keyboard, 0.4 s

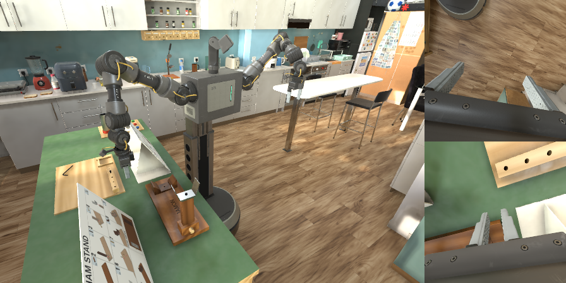R -411 662 870, 1 100 0, -45 0 90, 22. L 548 448 1423, 0 100 0, 78 0 62, 110. Base. Camera 1638, 0 48 88, 100 -1 0

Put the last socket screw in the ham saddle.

R> a86 f17 w69 e4
